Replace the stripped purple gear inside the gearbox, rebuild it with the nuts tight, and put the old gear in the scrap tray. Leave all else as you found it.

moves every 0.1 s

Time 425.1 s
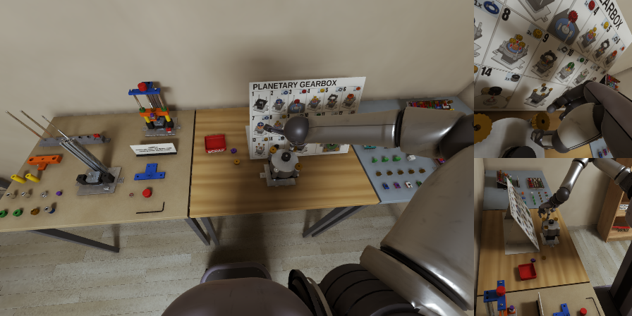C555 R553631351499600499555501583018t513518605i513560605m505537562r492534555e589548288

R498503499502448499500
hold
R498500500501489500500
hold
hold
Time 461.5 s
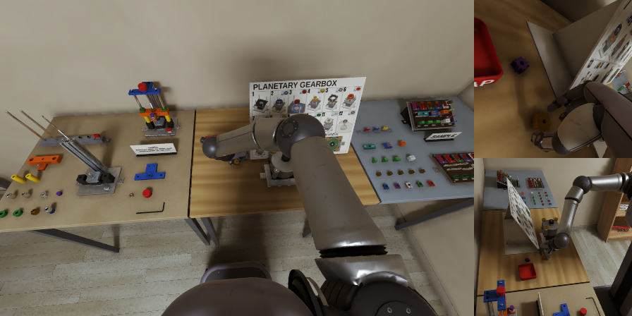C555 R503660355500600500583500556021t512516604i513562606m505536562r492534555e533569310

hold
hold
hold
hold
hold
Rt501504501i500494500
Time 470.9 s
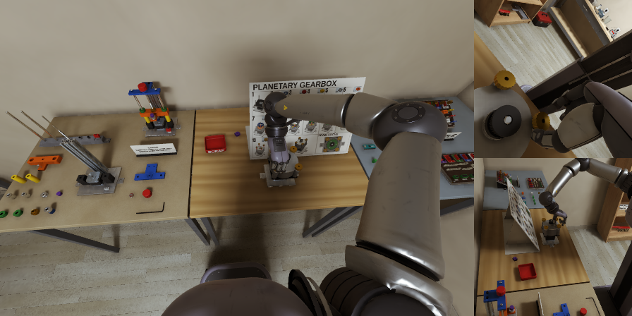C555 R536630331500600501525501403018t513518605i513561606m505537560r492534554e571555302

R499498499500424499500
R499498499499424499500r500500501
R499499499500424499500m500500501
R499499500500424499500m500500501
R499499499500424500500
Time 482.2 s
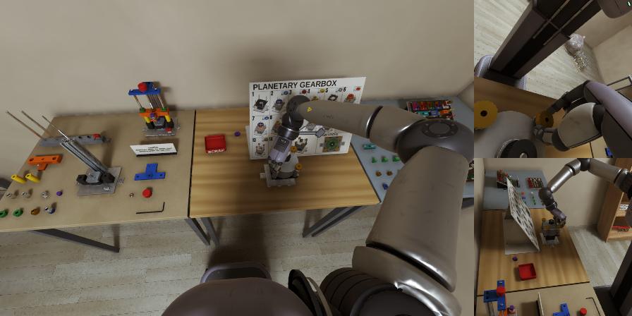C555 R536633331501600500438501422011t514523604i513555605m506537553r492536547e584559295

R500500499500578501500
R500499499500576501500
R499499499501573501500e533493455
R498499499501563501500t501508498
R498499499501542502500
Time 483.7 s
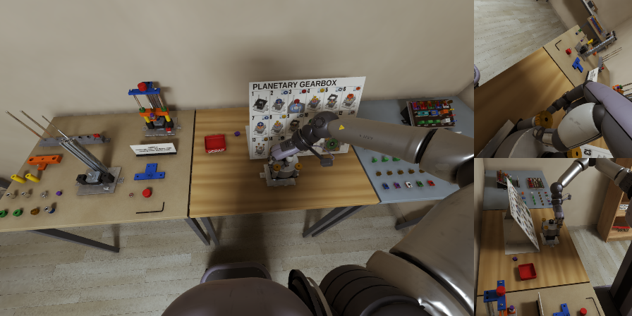C555 R536632331502600500400502493014t514522604i512559606m506537553r492536547e596557283

R498494499500424501500t500498500
R498496499499424501500
R498498499499424500500m500499504r500499504
R499499499499424500500t499499500m500500505r500498505
R499499499499424500500m500500506r500498506
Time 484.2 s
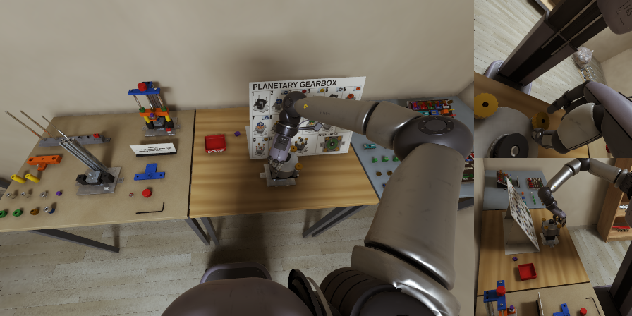C555 R536630331500600501470501405017t513519604i512560606m506537556r492535550e579558299

R499499499500424500500m500500505r500499505
R499499499500424499500m500500502
R499498499500424499500m500500502
R500498499500424499500m499500502r500500501
R499499499500424499500
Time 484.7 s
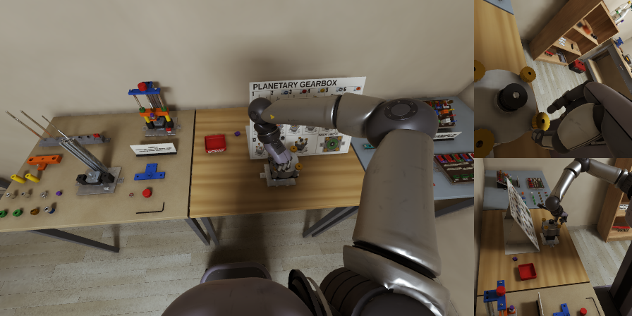C555 R536630331500600501572501430017t513518604i512560606m506537560r492534555e568554304

R499499500500424499500e505485494
R499499500500424499500m500500501
R499499499500424499500
R499499499500424500500
R498500499500424500500
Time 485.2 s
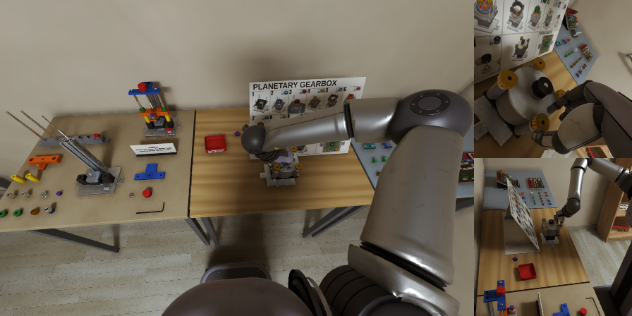C555 R536630331500600500598500522017t513518604i512561606m505536562r492533555e573547299

R498502499500424499500
R498504499500424499500e547499464
R498505498500428499500
R498504498501448500500
R498502498501471500500
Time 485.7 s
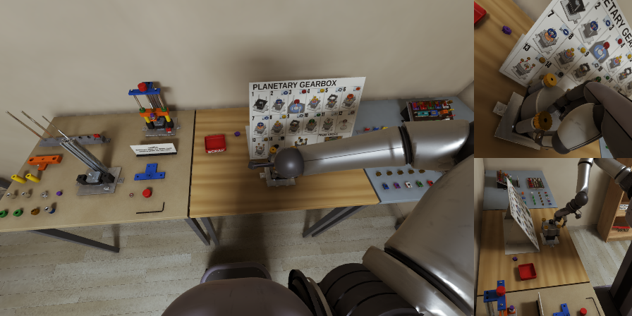C555 R536632331500600499522501598017t513518604i512561606m505536562r492533555e590546286

hold
hold
hold
hold
Rt500504500i501492499
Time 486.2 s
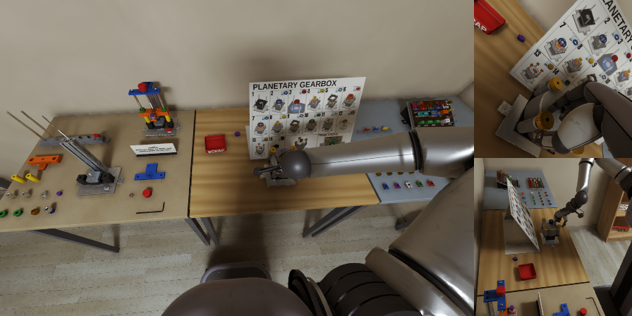C555 R536633331500600500512500599017t513518604i512561606m505536562r492533555e592546284

R499499500
hold
Rt500503501i500499500
Rt500501500i500497499
Rt501506499i501492498m500500499r500501499
Rt501508498i502488497m500500497r500500497
hold
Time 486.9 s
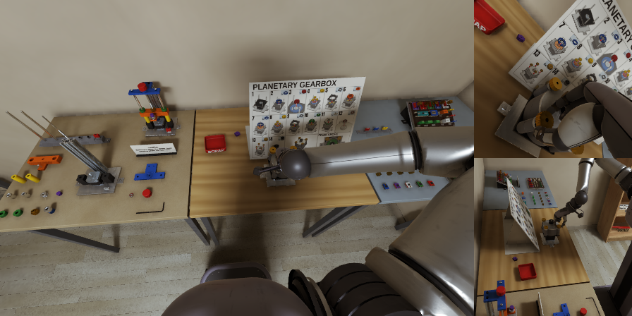C555 R536633331500600500512500599011t513522604i513556605m505536561r492534554e591546284

R499499499500514500500t500509498i501488497m500500497r500500498
R499499500500537500500i501489497m500500497r500500498
R499499500500559500500r500500498
R499499500500571499500t501509497m500500497r500500498e455506539
R499499499500576499500
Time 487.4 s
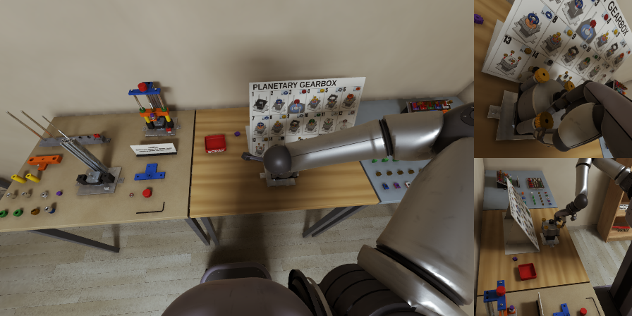C555 R536632332499600500562501578011t511521604i513554605m505537557r492534551e581546294

R499499498500577499500t503511497i501491497m500500498r500500498
R499499498500578499500i501491498m500500498
R498499498500578499500
R498499498500578500500t504511498m500501498r500501498
R498499499500577500500
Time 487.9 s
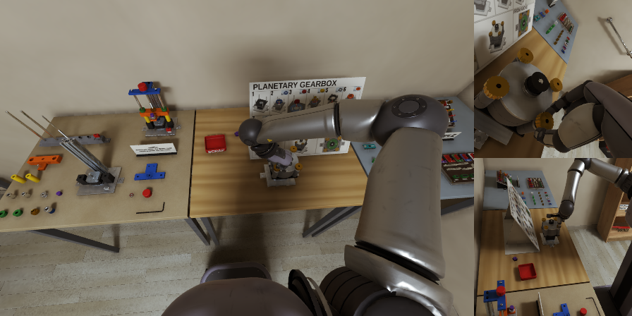C555 R536632331500600500598500478011t512522604i513555606m505537554r492534549e569553303

R499500499500577500500
R499500499500577500500
R499500499500578500500r500501499
R499499500500578500500e525513490
R499499500500578500500
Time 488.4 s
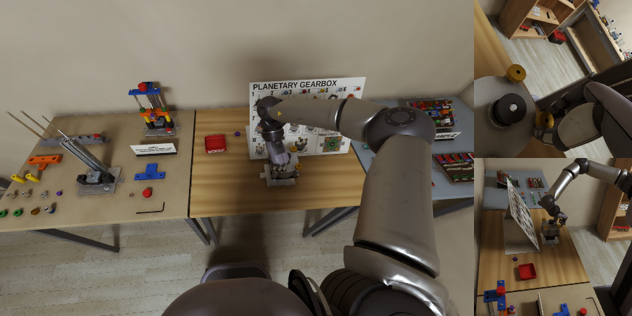C555 R536633331500600501523501403011t513522604i513555606m505538553r492535547e572559303

R500500500500578500500
R499500500500578500500
R500500500500578501500
R500500500500578501500
R500500500500578501500
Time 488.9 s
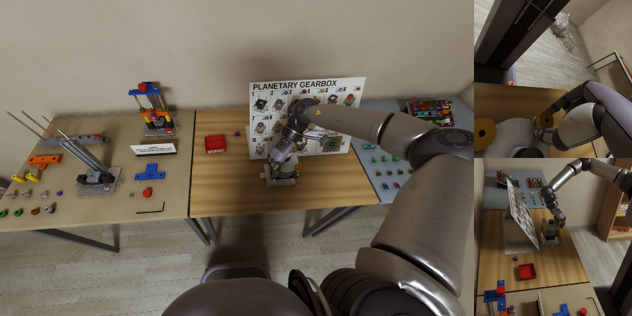C555 R536633331501600500422501437011t513523604i513556606m505538553r492536547e589560292

R500500500500575501500
R499500499501571501500t501508498
R499499499501563501500e524494463
R498499499501543501500
R498499499501523502500
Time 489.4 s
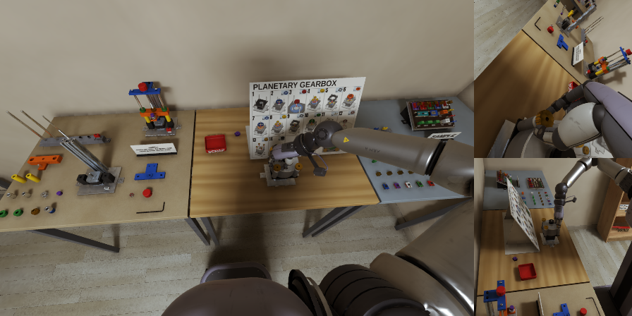C555 R536633332501600499404501528011t513524604i513556606m505538553r492536547e601558276

hold
Ri502488496
hold
hold
R499499499500494499500t500504499i500495499
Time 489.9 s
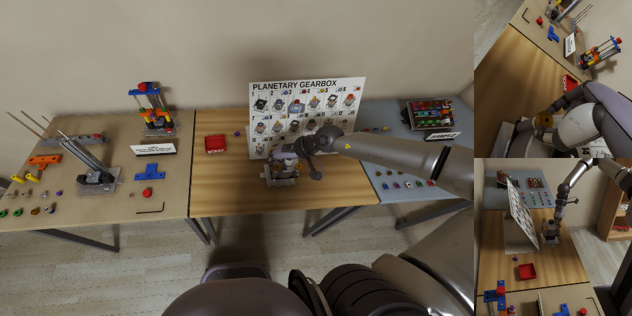C555 R536633331500600500406500535011t513522604i513555605m505538553r492536547e602558274

R499499499500485499500t500501500i500500501
R500497499500466499500t500499500i500502500
R500495499500448500500t500497500i500502500
R499494500500434500500t500496500i500503500
R498493500500427501500t500497500
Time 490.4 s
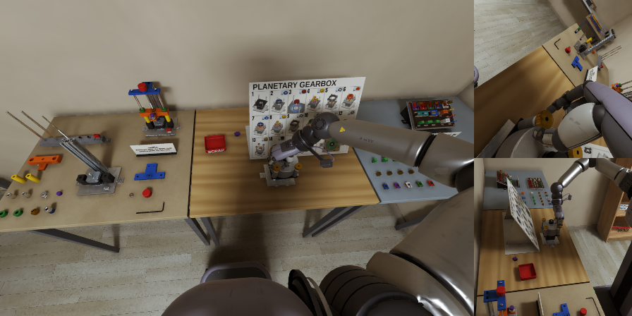C555 R536632331502600500400502495015t513521604i512559606m505538553r492536547e597559282

R497494499500424501500t500499500i500501500
R497496499499424501500
R498498499499424500500i500501499m500499503r500499503
R499498499499424500500i500500499m500499506r500499504
R499499499499424500500m500498506r500499506
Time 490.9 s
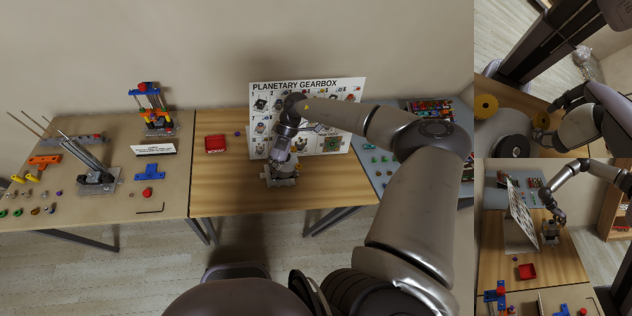C555 R536631331500600501468501405017t513519604i512561605m505537555r492535549e580559298

R499498499500424499500m500500505r500499505
R499499499500424499500m500500504r500499505
R499498499500424499500t500499500m500501503
R499499499500424499500m500500502
R500499499500424499500i500499500e498487498
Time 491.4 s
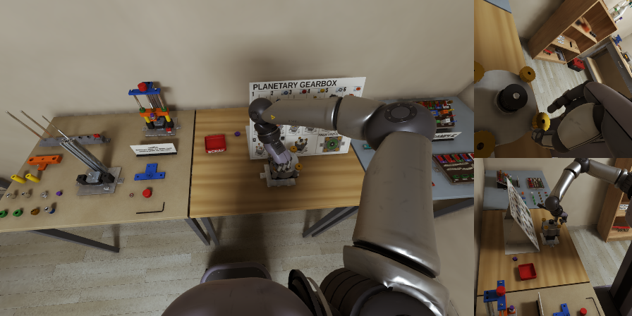C555 R536631331500600501570501429017t513519604i512561605m505536562r492534555e569555304

R499499499500424499500m500500501
R499499499500424499500
R499499500500424499500
R499499500500424499500
R499500499500424499500
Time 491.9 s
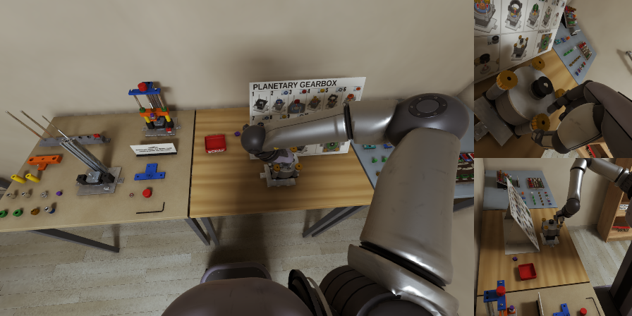C555 R536631332500600501595500530017t513518604i513560605m505536562r492534555e574549300

R498502499500424499500e542494470
R498504498500424500500
R498505498500427499500
R498503498501446499500
R498501499501469499500
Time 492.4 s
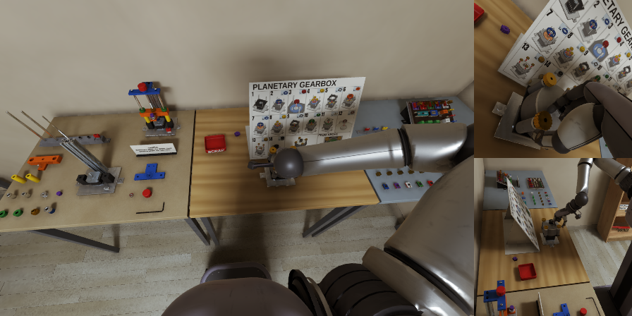C555 R536632331500600500523500597017t513518604i513560605m505536562r492534555e590548286

hold
R498500500
hold
hold
Rt500504500i500496500
hold
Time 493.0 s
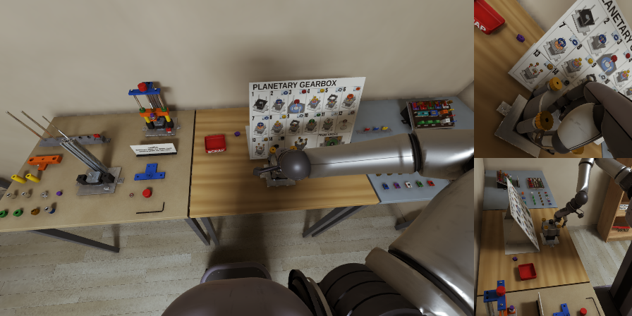C555 R536633331500600500512500599017t513519604i513560605m505536562r492534555e592548284

Rt500504500i500495500
Rt500504500i500495500
Rt499500500i500499500
Rt500504499i501496499m500500499
Rt500508498i501492498m500500497r500500498
Rt501510497i502490497
R499500500500511500500t501510498m500500497r500500497
R500500500500535500500m500500497
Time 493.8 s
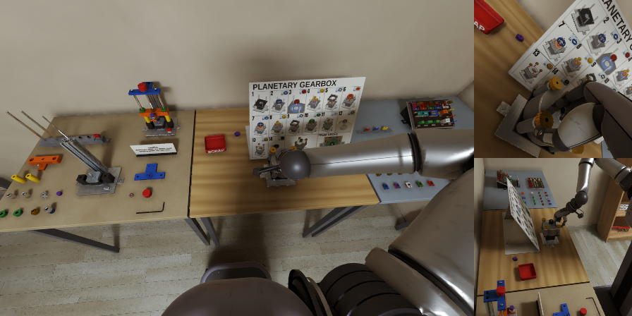C555 R536633331500600500513500599011t513523604i513555605m505536560r492534554e592548285

R500500500500557501500i501491498r500500498e463502535
R499500500500571500500m500500497r500500498
R499500499500576500500r500500498
R499500499500577499500
R499500499500578499500t503511498m500500498r500500498
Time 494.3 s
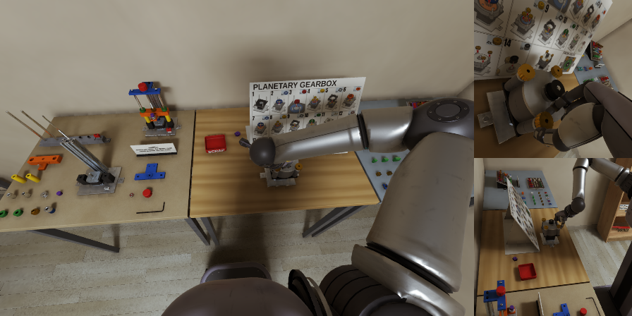C555 R536633332499600500583501555011t512522604i514554605m506536556r492534550e576550299

R499500499500578500500e476520518
R499500499500578500500
R499500499500578500500i500492498m500501498r500501498
R499500499499578500500
R499500499499578500500
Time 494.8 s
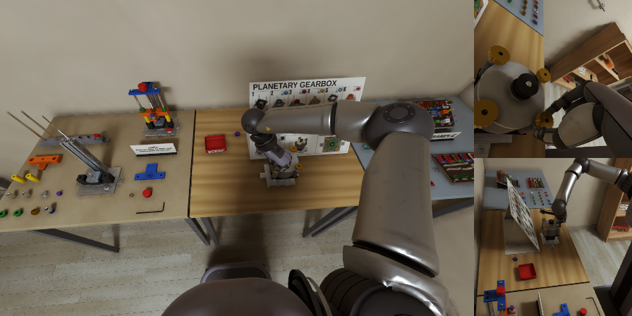C555 R536633331500600501586500449011t512522605i513555605m506537554r492534548e569557304

R499500499500578500500
R499500500500578500500t503510497r500501500
R499500500500578500500
R500500500500578500500
R500500500500578500500
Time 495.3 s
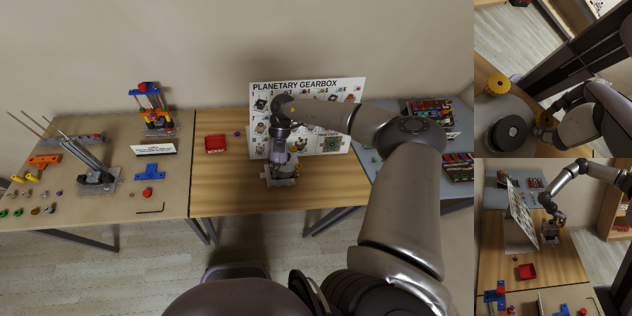C555 R536633331500600501491501400011t514523604i512555605m506537553r492535547e578561300

R500500499500578500500
R500500499500578501500e548504459
R500500499500578501500
R500500499500576501500
R499500499500571501500
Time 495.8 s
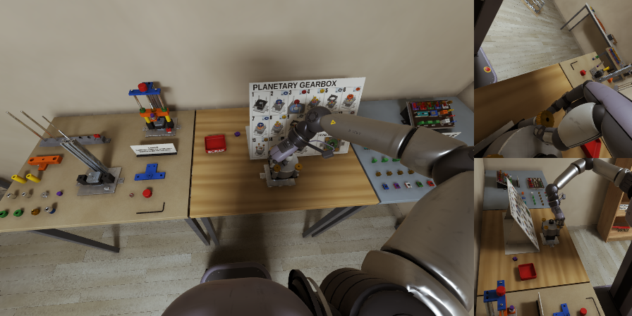C555 R536633331501600500406501465011t514523604i512556606m506537553r492536547e596562284

R499500500501564501500t501508498i502490497r499501499e523489463
R498500499501545501500
R498500499501525501500
hold
hold
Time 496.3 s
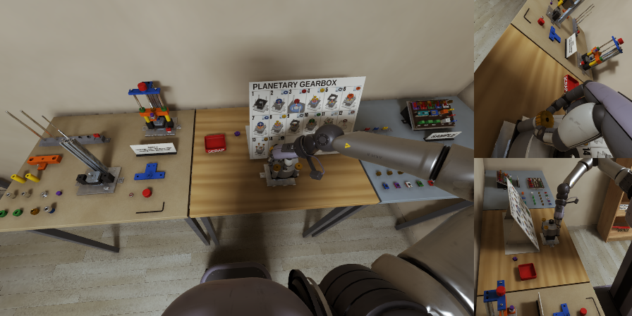C555 R536633331500600500406500535011t513523604i513556605m506537553r491536546e602558275

hold
hold
R499499499500494500500t501505499i500495499
R499499500500485500500t500501500i500499500
R500498500500466500500t500499500i500501500
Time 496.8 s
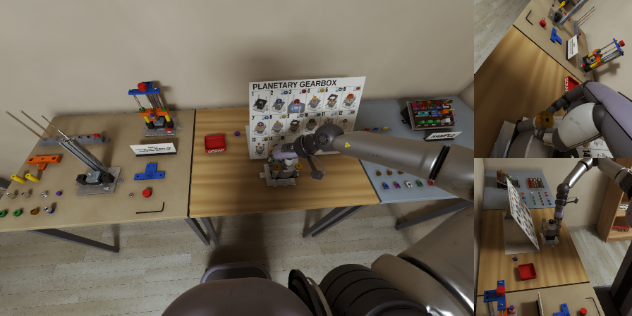C555 R536633331500600500405500532011t513523604i513556605m506537553r491536546e602558275

R500496499500448500500t500497500i501502500
R499494499500434500500i501501500
R498493499500427501500
R497494500500425501500
R498496499500424501500
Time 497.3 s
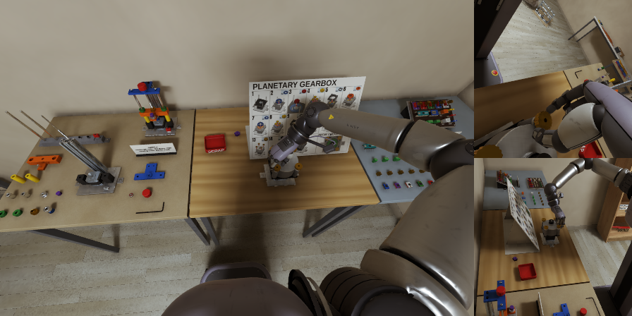C555 R536631331501600500417501445016t513520604i513559605m506537553r491536546e591560289

R498497499500424500500
R499498499499423500500t500499500i500501500m500499504r500498503
R499498499499424500500i499501500m500499506r501497505
R499499499499424499500m500499507r501498506
R499499499500424499500m500500505r501499505
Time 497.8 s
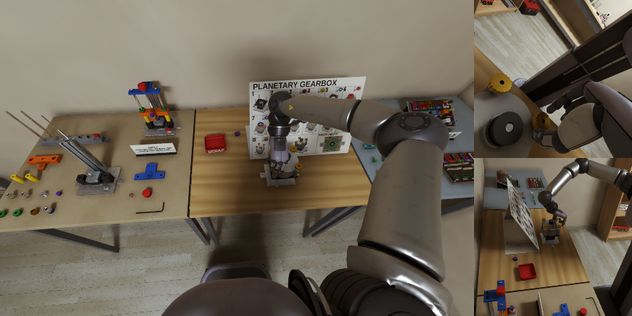C555 R536631331500600500512500401016t513519604i513559605m506536558r492534551e574559302

R500499499500424499500m500500504r500500504
R499499500500424499500m500500502r500500503
R499499500500424499500m500500502
R499499500500424500500
R499499499500424500500e514485490
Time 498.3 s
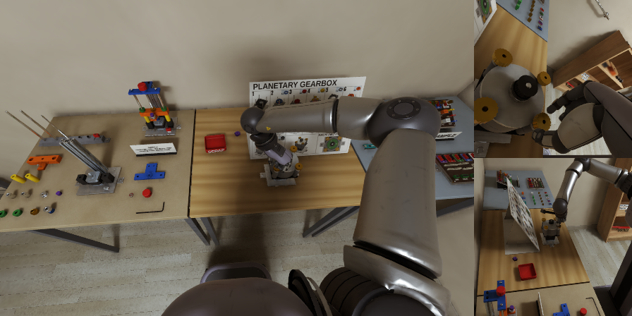C555 R536631331500600501594501465016t513519604i513560605m506536562r492534555e569553303

R499499499500424499500
R499499499500424499500
R499500499500424499500
R498502499500424499500
R498504499500424500500e547499463
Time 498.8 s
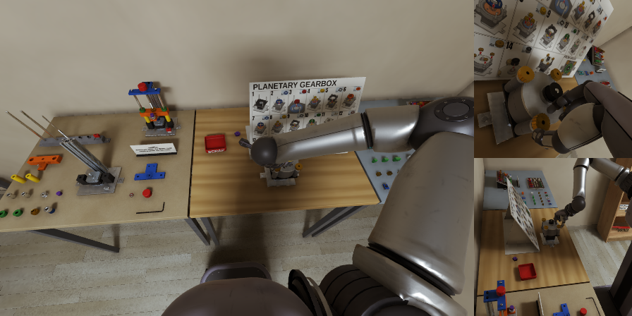C555 R537631332500600500574500568016t513519604i513560605m506536562r492534555e580547295

R498505498500427500500e548505459
R498503498501446500500
R498501498501469499500
hold
R498500500
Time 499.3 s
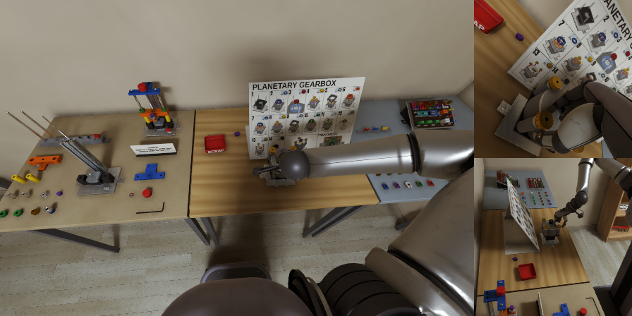C555 R536633331500600500513500599016t513519604i513560605m506536562r492534555e592549284

hold
hold
Rt500504500i500494500
hold
Ri500494500
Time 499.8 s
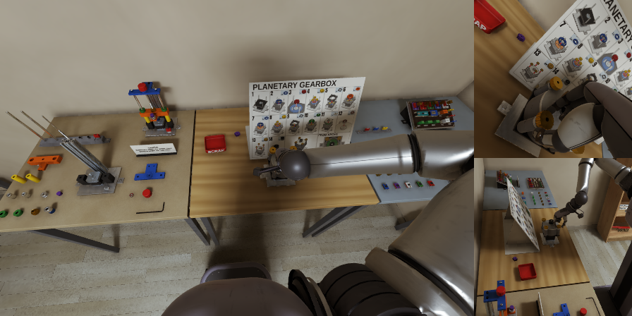C555 R536633331500600500512500599013t513521604i512557606m506536562r492534555e592549284

Rt500503500i500499499
Ri501494499
Rt500507498i501490497m500500498r500500498
Rt501509498i502488497m500500497
Rr500500497
R499500499500512500500t501509498i502488497m500500497
R500500500500535501500m500500497r500500498
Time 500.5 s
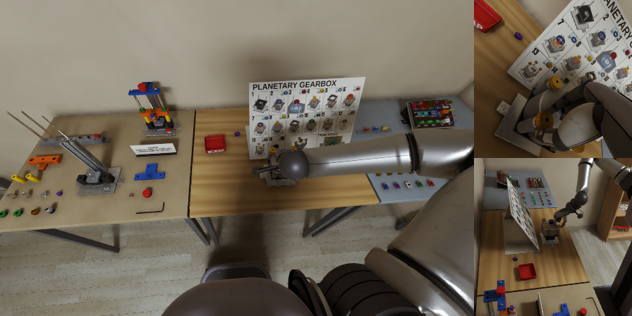C555 R536633331500600500515500599011t513522604i513555605m506536559r492534552e592548285

R500500500500557500500r500500498
R499500500500571500500
R499500499500576499500i501490498m500500497r500500498e456509536
R499500499501577499500
R499500499500577499500r500500498
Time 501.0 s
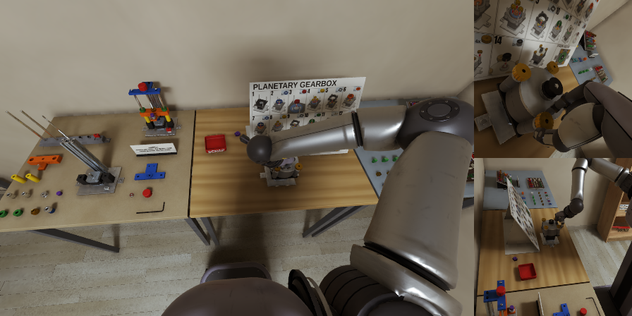C555 R537633332500600500593500536011t512521604i513554606m506536555r492534550e576550299

R498500499500578500500i501491497m500501498r500501498
R498500499500578500500
R498500499500578500500t503512497
R499500499500578500500e500520504
R499500500500578500500m500501499r500501499
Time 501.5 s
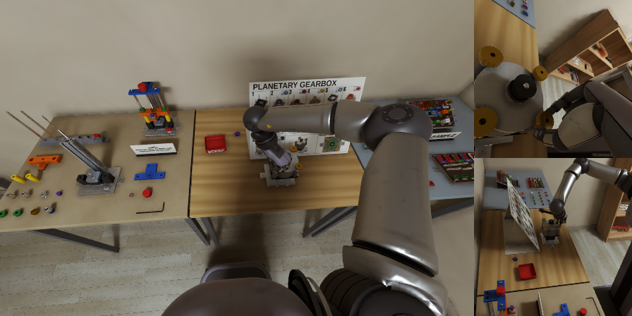C555 R536633331500600501573501431011t512522604i513555606m506537553r492535548e569557304

R499500500500578500500
R499500500500578500500
R500500500500578500500t503510498
R500500500500578501500
R500500500500578501500
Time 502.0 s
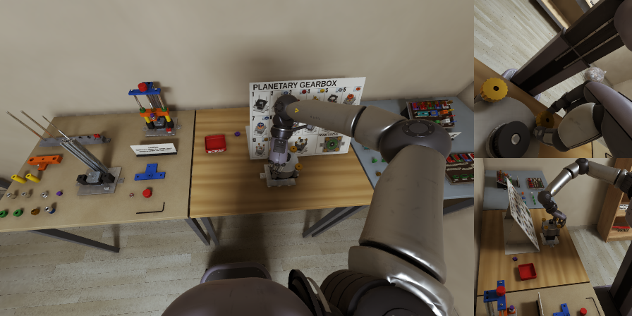C555 R536633331500600501469501405012t513522604i512555606m506538553r492536547e578562300

R500499500500578501500
R500500500499578500500
R500500500500578501500
R500500500500576501500
R500499499501572501500e534498454
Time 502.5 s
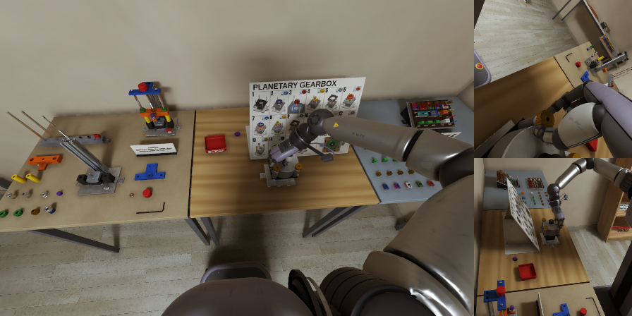C555 R536633332501600500401501485011t513524604i512556606m506538553r492536547e596561284

R499499499501565501500e524490462
R499499499501545502500t501507498i502487497
R498499499501524502500
hold
R499500499
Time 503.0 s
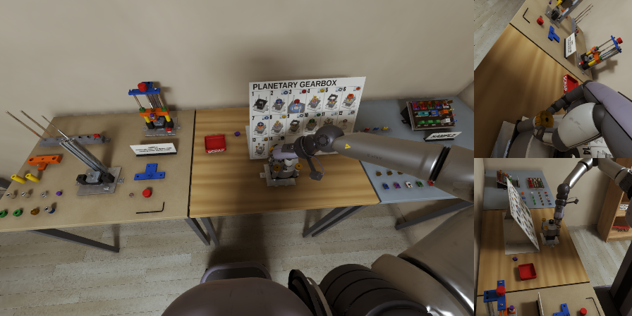C555 R536633331500600500406500535012t513523604i513555606m506538552r492536547e602558274

hold
hold
R500500499500494500500t501505499i501494499
R500499499500486500500t501500500i500499500
R500498499500467499500t500498500i500501500
